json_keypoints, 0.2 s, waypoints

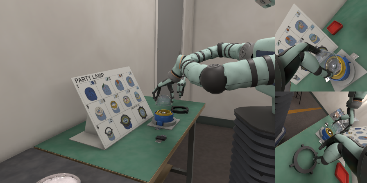R 399 -324 96, 0 0 -100, 38 93 0, 15, tips 13 20 104, 13 59 105, 6 36 63. L 509 -133 122, 0 1 -100, -91 41 1, 67, tips 13 0 105, 17 -81 107, 3 -79 105. Camera 582 876 401, 5 -97 -23, -100 -5 -1
{"right": {"points": [398.8, -324.4, 215.8, 392.7, -340.6, 95.7, 405.9, -308.0, 95.8], "thumb": [13.1, 19.7, 104.3], "index": [13.2, 58.6, 105.4], "middle": [5.5, 36.4, 62.5]}, "left": {"points": [509.8, -134.4, 241.8, 469.3, -115.6, 122.2, 549.0, -150.9, 121.4], "thumb": [12.9, -0.2, 104.8], "index": [17.3, -81.0, 106.7], "middle": [2.7, -79.1, 105.2]}}

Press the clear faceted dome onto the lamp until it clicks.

{"right": {"points": [398.9, -323.5, 216.0, 392.8, -339.9, 95.9, 406.2, -307.0, 96.0], "thumb": [13.2, 19.5, 104.3], "index": [13.2, 58.5, 105.4], "middle": [5.5, 36.4, 62.2]}, "left": {"points": [509.8, -134.2, 231.1, 476.3, -119.0, 111.2, 542.7, -148.5, 111.0], "thumb": [13.1, -22.9, 103.9], "index": [16.6, -70.9, 108.5], "middle": [3.3, -69.1, 104.4]}}
